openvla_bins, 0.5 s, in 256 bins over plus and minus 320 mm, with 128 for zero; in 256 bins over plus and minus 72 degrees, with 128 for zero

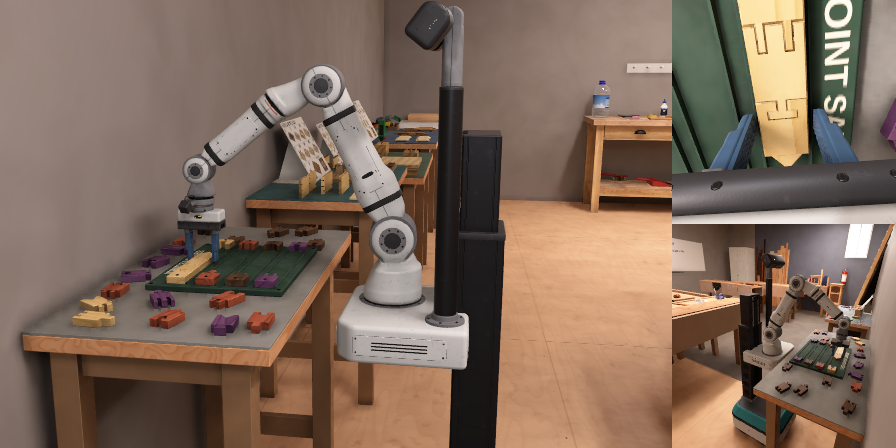R -338 82 1880, 0 98 21, -98 -4 17, 54. Base. Camera 505, 0 -98 -21

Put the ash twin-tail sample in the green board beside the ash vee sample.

120 117 111 128 153 133 126 128 128 128
